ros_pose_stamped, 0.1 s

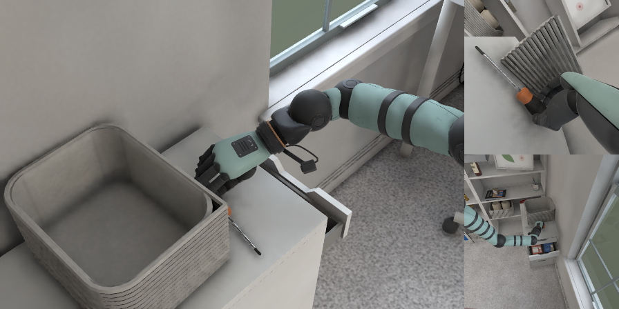R 459 249 210, 35 34 -87, 9 91 40, 29, tips 15 30 125, 23 75 125, 5 73 125, -12 61 123, -30 58 109. Camera -56 662 1011, 51 -46 -73, -68 -73 -2
pose: {position: {x: 0.4587, y: 0.2493, z: 0.2097}, orientation: {x: 0.081, y: 0.964, z: 0.191, w: 0.166}}
gripper: {position: 0.0287}
thumb: {thumb_x: 0.0150, thumb_y: 0.0304, thumb_z: 0.1249}
index: {index_x: 0.0230, index_y: 0.0750, index_z: 0.1254}
middle: {middle_x: 0.0050, middle_y: 0.0732, middle_z: 0.1254}
ring: {ring_x: -0.0120, ring_y: 0.0612, ring_z: 0.1230}
little: {little_x: -0.0303, little_y: 0.0575, little_z: 0.1095}

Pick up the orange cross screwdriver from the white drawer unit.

pose: {position: {x: 0.4577, y: 0.2491, z: 0.2085}, orientation: {x: 0.082, y: 0.964, z: 0.190, w: 0.165}}
gripper: {position: 0.0101}
thumb: {thumb_x: 0.0180, thumb_y: 0.0584, thumb_z: 0.1129}
index: {index_x: 0.0220, index_y: 0.0590, index_z: 0.1214}
middle: {middle_x: 0.0050, middle_y: 0.0642, middle_z: 0.1224}
ring: {ring_x: -0.0131, ring_y: 0.0677, ring_z: 0.1218}
little: {little_x: -0.0326, little_y: 0.0690, little_z: 0.1095}
